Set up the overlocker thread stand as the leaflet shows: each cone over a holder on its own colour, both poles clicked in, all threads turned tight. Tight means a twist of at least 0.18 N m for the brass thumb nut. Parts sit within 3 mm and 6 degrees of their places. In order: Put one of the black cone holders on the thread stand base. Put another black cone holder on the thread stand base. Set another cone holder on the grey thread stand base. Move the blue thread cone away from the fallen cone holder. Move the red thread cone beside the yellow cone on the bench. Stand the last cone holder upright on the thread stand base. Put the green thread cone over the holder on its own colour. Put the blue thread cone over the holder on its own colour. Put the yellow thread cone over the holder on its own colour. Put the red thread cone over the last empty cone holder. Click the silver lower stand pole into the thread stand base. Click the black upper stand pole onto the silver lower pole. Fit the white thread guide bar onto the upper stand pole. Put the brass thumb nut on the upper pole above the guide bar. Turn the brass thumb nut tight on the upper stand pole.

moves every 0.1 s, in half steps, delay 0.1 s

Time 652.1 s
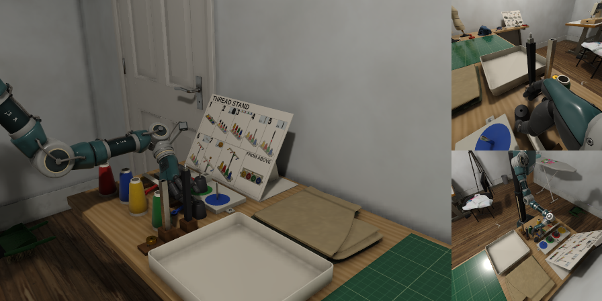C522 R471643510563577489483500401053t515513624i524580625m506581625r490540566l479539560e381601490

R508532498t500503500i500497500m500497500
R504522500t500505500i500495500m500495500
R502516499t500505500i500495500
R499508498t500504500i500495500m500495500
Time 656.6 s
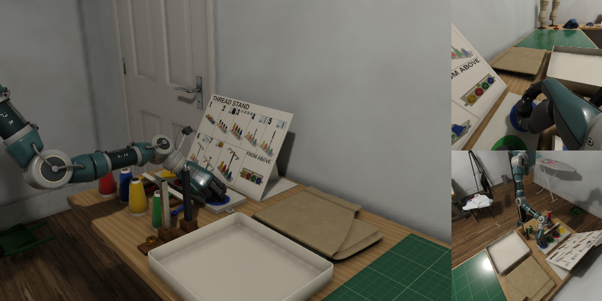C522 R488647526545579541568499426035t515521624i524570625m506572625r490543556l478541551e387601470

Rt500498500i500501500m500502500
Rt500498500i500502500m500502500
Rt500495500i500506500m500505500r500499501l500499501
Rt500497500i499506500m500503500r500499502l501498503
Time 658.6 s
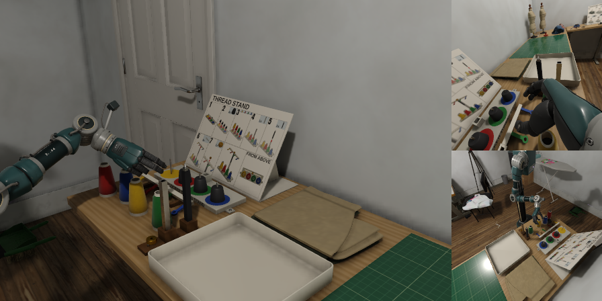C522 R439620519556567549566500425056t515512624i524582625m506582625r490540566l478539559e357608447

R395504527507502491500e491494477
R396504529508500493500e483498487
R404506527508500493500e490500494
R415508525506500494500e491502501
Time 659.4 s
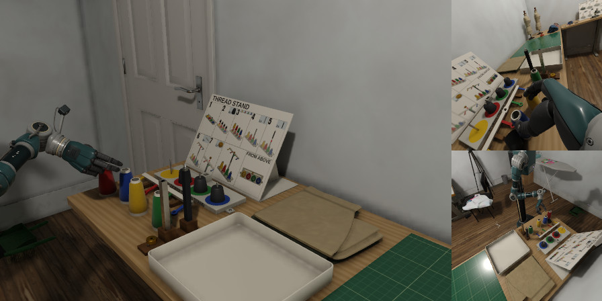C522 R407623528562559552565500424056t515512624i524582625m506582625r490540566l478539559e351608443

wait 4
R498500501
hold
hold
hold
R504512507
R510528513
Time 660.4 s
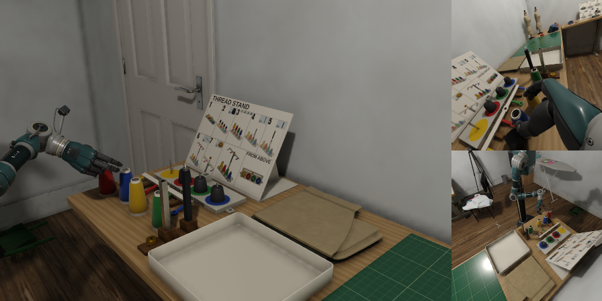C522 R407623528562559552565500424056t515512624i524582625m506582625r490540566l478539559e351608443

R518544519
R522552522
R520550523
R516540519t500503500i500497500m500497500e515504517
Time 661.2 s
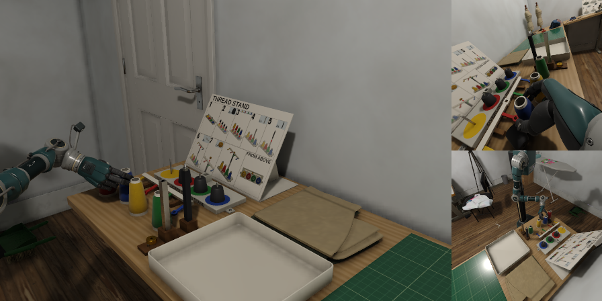C522 R414638535562559552565500424047t515515624i524578626m506578625r490540566l478539559e354610450

Rt500504500i500495500m500495500
Rt500504500i500495500m500499500
Rt500499500i500495500m500501500
Ri500497500
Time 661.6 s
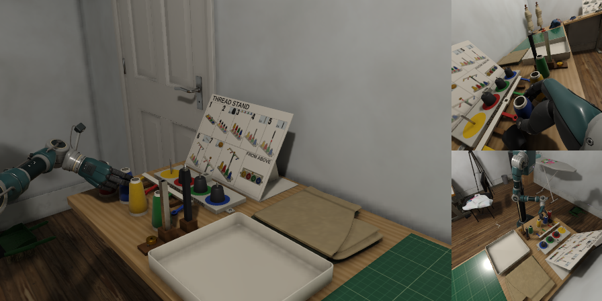C522 R414639535562559552565500424041t515518625i524572626m506574626r490540566l478539559e354610450

Rt500509499i499496499m500495499r500500499
Rt501518497i499494498m500491498r500500497l501500497
Rt501514498i499495499m500493499
Rt501515497i499493498m500493498r500500497
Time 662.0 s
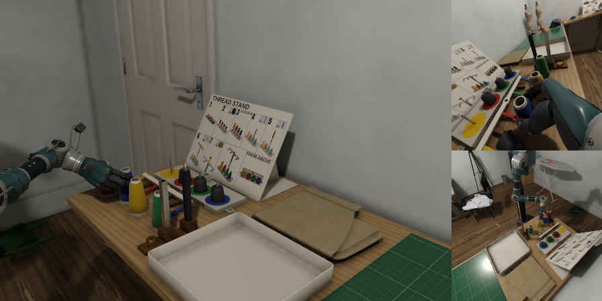C522 R414639535562559552565500424039t515518625i524571625m506573625r490540565l478539559e354610450

Rt501516497r500500497l501501498
R492494491m500492498l501501498
R482488481t501517497i499492499r500500497l500501498
R461484470498502501500r500500497l500500498
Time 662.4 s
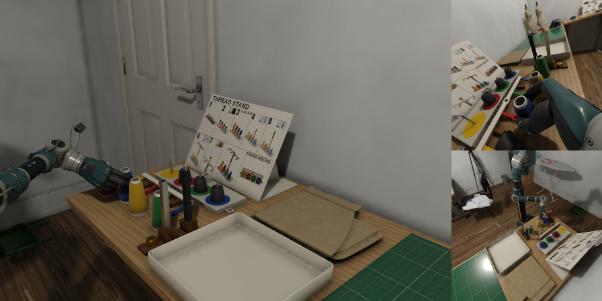C522 R414638535562559552565500424038t516519624i523571625m506573625r490540561l479540555e353610450

R437484461498504501500t501517496i499492498l500500498e468492466
R431488457498504501500t501519496i499491498m499491497r500501497l500501498
R439492455499504503500t501521495i499490498m499490497l500501498
R466494450499504503500
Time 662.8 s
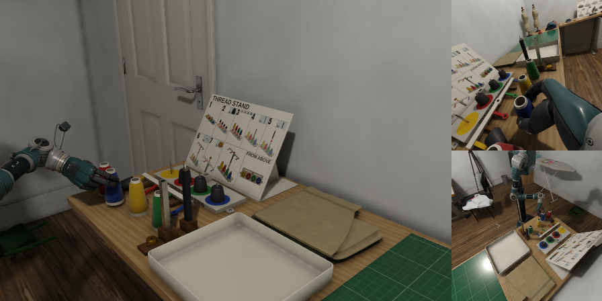C522 R403635527562560551563500423038t515519624i523571625m506573625r490540558l479540553e347608442

R496496446498504501500r499501499l500501499
R525496444497504502500t502521495i499489497e516480453
R544496441e527478451
R543498451498502501500r500502499e523480461
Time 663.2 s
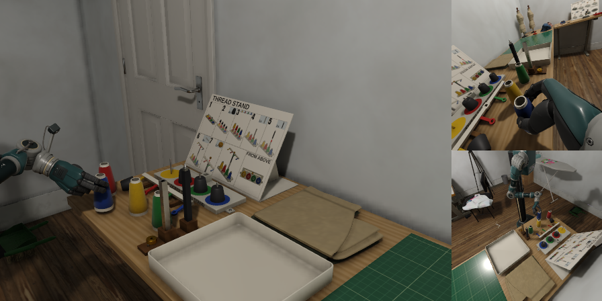C522 R401634515562562548561500421037t515520624i523571626m506573625r490542556l478542551e345604433

R531504466498502501500e514486473
R515504482e509494488
R505500492500502500500e504498495
hold
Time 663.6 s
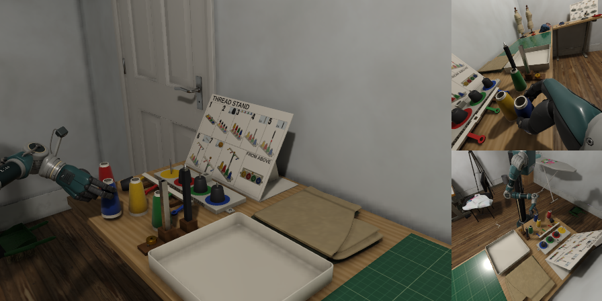C522 R408635507562563547560500420037t515519624i523570625m506573625r490543556l478542551e349601427

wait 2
R498500501
hold
R498502501
hold
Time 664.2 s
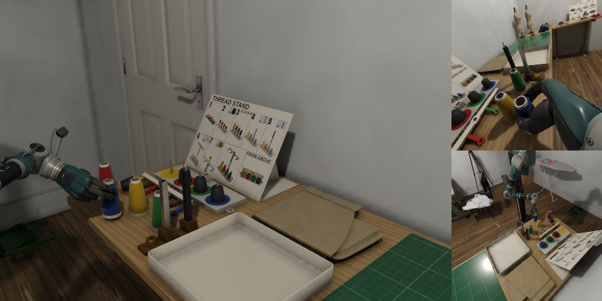C522 R409635507562563546560500420037t515519624i523570625m506573625r490543556l478542551e349601427

hold
R496504500
R496510500502500496500
R496514500
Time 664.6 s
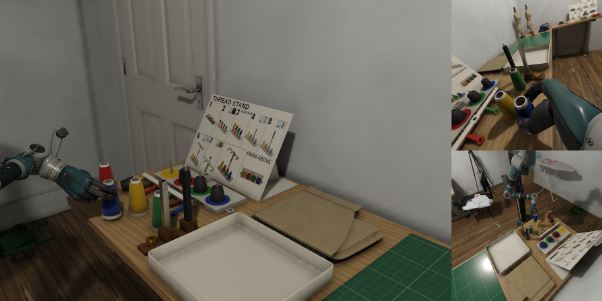C522 R408636507563563547559500420037t515519624i523570625m506573625r490543556l478542551e349601427

R497512499
R498508501
R498506501t501516497i499492499m500492498
Rt500505499i500497499m500497499
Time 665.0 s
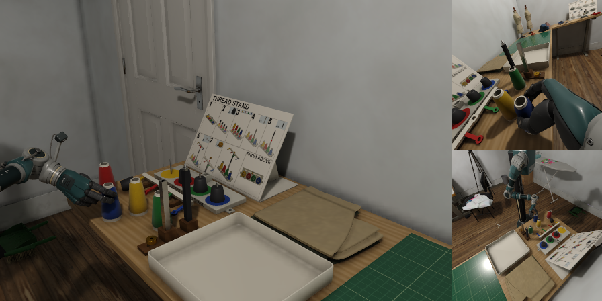C522 R408638507563561547559500420037t515519624i523570625m506573625r490543556l478542551e348601427

R498500501500498500500t500499500i500501500m500501500
Rt500499500i500501500
Rt500499500i500502500m500502500
Rt500498500i500502500m500503500
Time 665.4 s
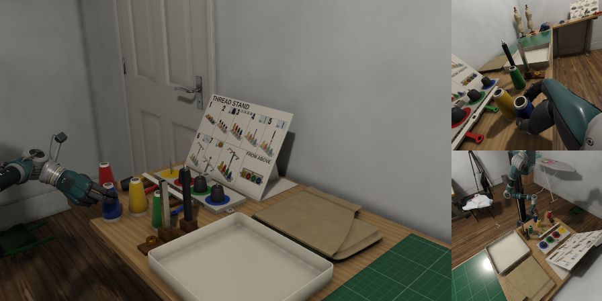C522 R408638507563561548560500420041t515517624i524572626m506575625r490543556l478542551e348601426

Rt500496500i500506500m500505500r500499501l500499501
Rt500497500i500506500m500503500r500499502l500500503
Rt500499500r500498506l500499504
R497498499t500499500i500503500m500501500r500499504l501498506
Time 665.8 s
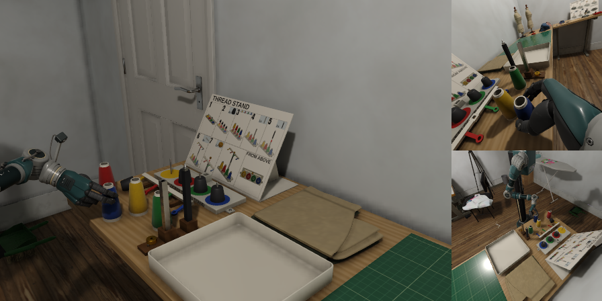C522 R408638507563561548560500420050t515514624i524578625m506579625r490542557l478542553e348601426

R486496492t500497500i500504500m500503500r500499507
R473490486r500499505l500500502
R456482484500496500500t500498500r500499503l500500502
R445474489500494500500r500500502e483482471
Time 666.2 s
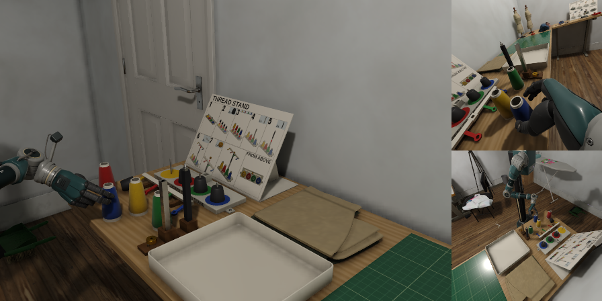C522 R405637505563561548560500420055t515512624i524582625m506582625r490540565l478540558e346600425

R441470507499492498500r500500501e485490486
R449466532501490497500l501499501e487504505
R459466561501488497500e491520531
R467466582501486497500e496530551
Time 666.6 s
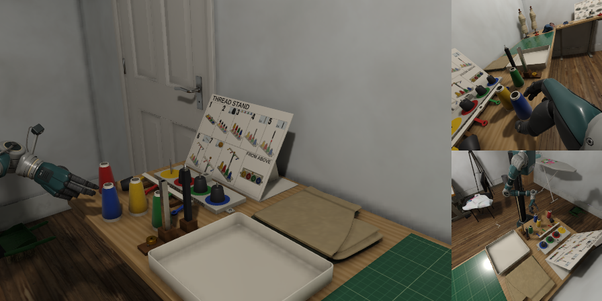C522 R393630508560561552566500425056t515511624i524582625m506582625r490540566l479539560e343598422

R477470595501484497500e502534566
R483474596502484499500e510532571
R487476592502486499500e535530570
R490482581502488499500e540524564
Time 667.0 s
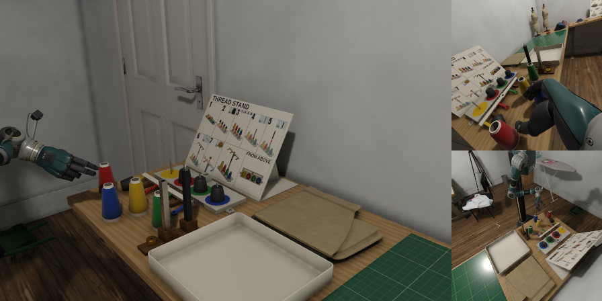C522 R388624528555560559573500432056t515511624i524582625m506582625r490540566l479539560e342605435

R496494560502492499500e527514549
R499502538502494499500
R499502517
R498500504
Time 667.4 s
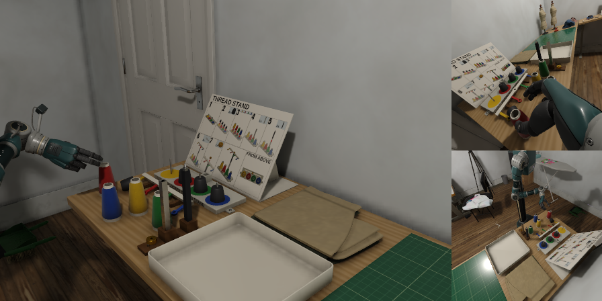C522 R388623540552559562577500436056t515511624i524582625m506582625r490540566l479539560e348609446

R497498499500500500500
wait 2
R498500501
R500506504
R506520510
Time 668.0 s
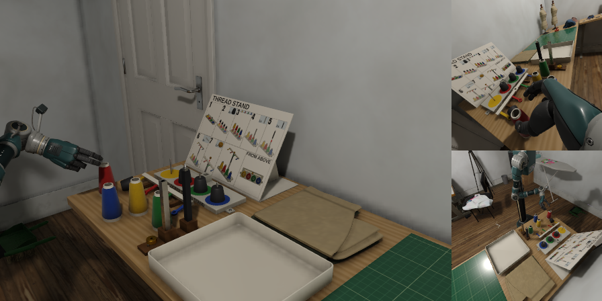C522 R388623540552559562577500436056t515511624i524582625m506582625r490540566l479539560e348609447

R512534516
R517548525
R518552527
R516546523
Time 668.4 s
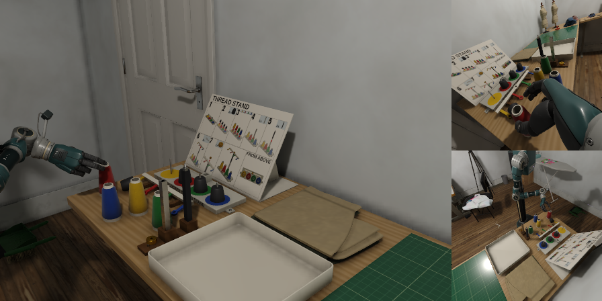C522 R390630543552559562577500436056t515511624i524582625m506582625r490540566l479539560e349610449

R510534517t500505500i500495500m500495500e512504516
R507524512
R504514507t500505500i500495500m500495500
Rt500504500i500495500m500495500
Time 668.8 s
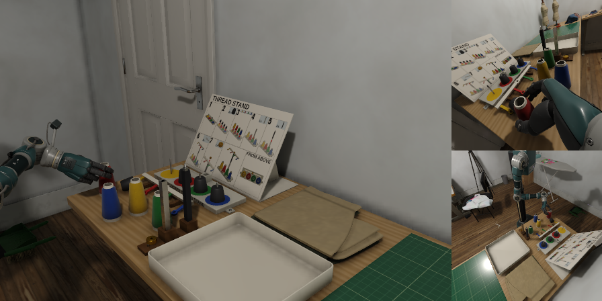C522 R393638548552559562577500436049t515514625i524579625m506578625r490540566l479539560e351610453

Rt500504500i500495500m500495500
Rt500504500i500495500m501500500
Rt500499500i500495500
Ri500495500
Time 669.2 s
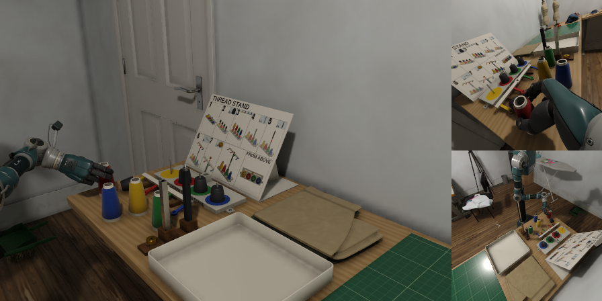C522 R393639548552559562577500436041t515517625i524573625m506575626r490540566l479539560e351610454

Rt500505499i500498499m500496499
Rt501515497i499496498m499492498r500500497l500500498
Rt502523495i499493498m499490497
R497498499t502522495i499491498m499490497r500500497l501500497
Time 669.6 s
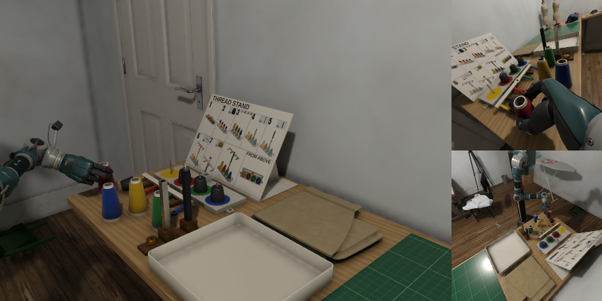C522 R393639548552559562577500436039t515518624i524571625m506574625r490540566l479539559e351610454

Ri499490498r500500497l501501497
Rr500500497
Rt501515498i499492499m500492499r500500497l500500498
Rr500500497l500500498
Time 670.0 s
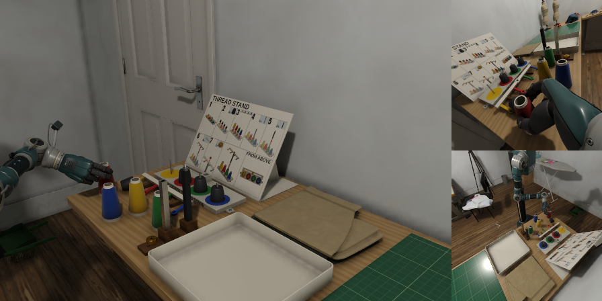C522 R393639548552559562577500436038t515520624i524571625m506573625r490540561l479540555e351610454

R498496497t500515497m500493498l500500498
R502486487500502500500r500501497l500501498
R507472477500506500500
R510456457498512501500
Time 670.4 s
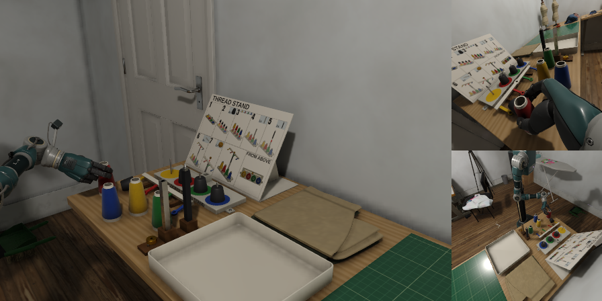C522 R394637546552559562576500435038t514519624i524571625m506573625r490540558l479540553e351610453

R510448438499520503500t502517497m500492498r499501499l500501499
R511460424499524503500t502519496i499491498m500491497e489492465
R511478421498524501500t502521496i499490498m500490497r500501499l500501499e492490463
R523488440498520501500t502522495r500502499
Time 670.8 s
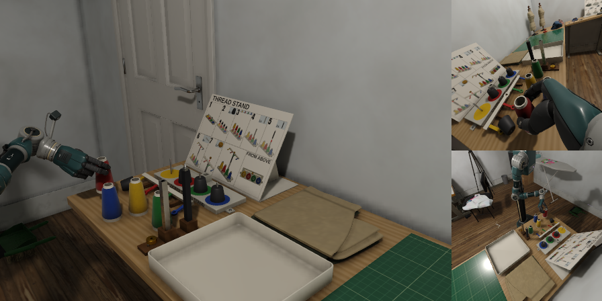C522 R397628532559561553567500425038t514519624i524571625m506573625r490541557l478541552e348609447

R536494470498516501500
R556496504498518501500i499490497
R569500526499520503500
R565514536499522503500e526514575
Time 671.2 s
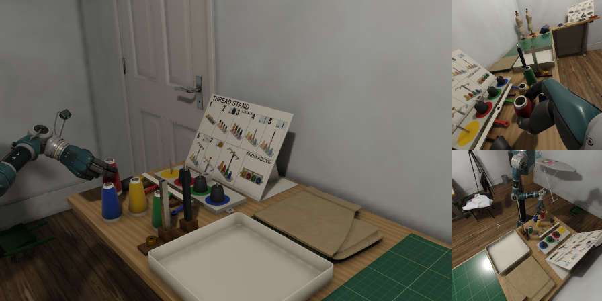C522 R407627528565562544556500417038t514519624i524570625m506573625r490543556l478542551e349609447

R551528530498520501500
R530534519498514501500
R511534507499508503500
R500520500
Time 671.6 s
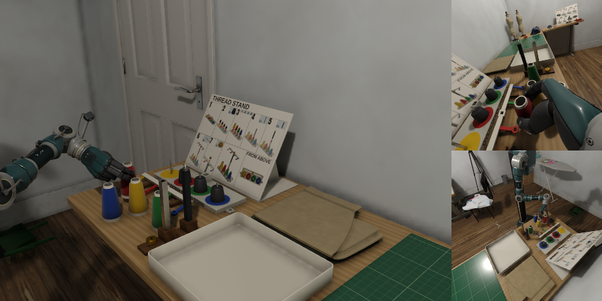C522 R417633533569563535545500411038t514519624i524570625m506573625r490543556l478542551e353611461

R497506499500502500500
hold
hold
R497504499501500497500
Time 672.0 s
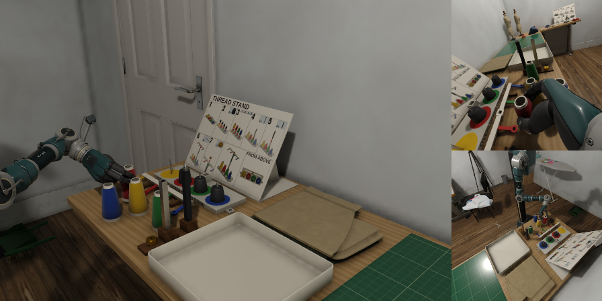C522 R417635533570563534544500410038t514519624i524570625m506573625r490543556l478542551e352611462

R495512499502498496500
R495514499
R496512498
R497508499
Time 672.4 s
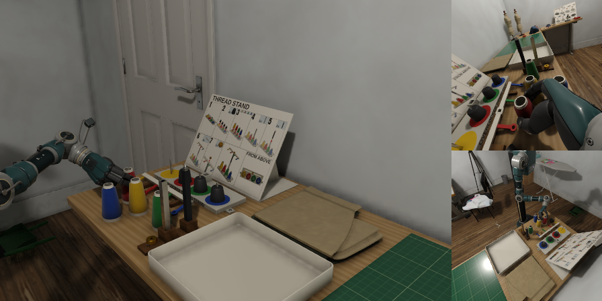C522 R417638533570562535545500411038t514519624i524570625m506573625r490543556l478542551e352611461

R497506499t502516497i499492499m500492498
Rt501506499i500497499m500497499
R499500498t500499500i500501500m500501500
hold
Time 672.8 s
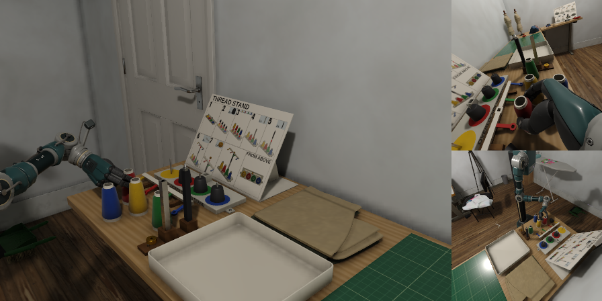C522 R417639533570562535545500411039t515518624i524571625m506574625r490543556l478542551e352611461

Rt499499500i500502500m500502500
Rt500499500i500503500m500503500
R497498499t500496500i500506500m500505500r500499501l500499501
Rt500497500m500503500r500500503l500500503
Rt500498500i500504500r500499504l500499504
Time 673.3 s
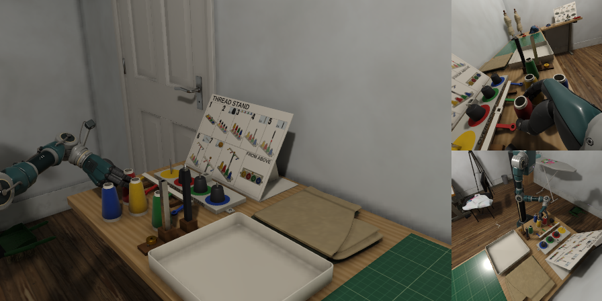C522 R417639533570562535545500411048t515515624i524576625m506578625r490542557l478541552e352611461

R497496499t500499500i500503500m500501500r500497504l501497504
R497482499t500498500i500504500m500503500r500498505l501498504
R497468499499498498500r500500504l501499504
R497464499492492495500r500500504e515498491
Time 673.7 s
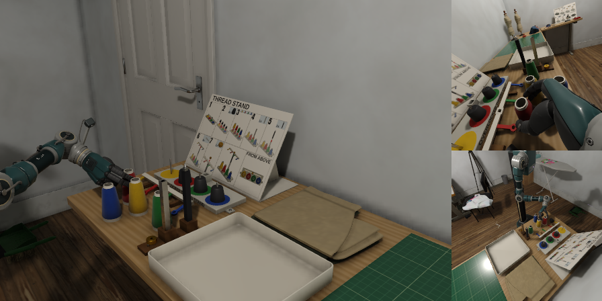C522 R417636533570562535545500411053t515513624i524581625m506581625r490540562l479539557e352611461

R497468499483486491500r500500502e525496483
R497472499477480488500r500500502l500500501
R496474500474478487500r500500501
R496476500473478486500
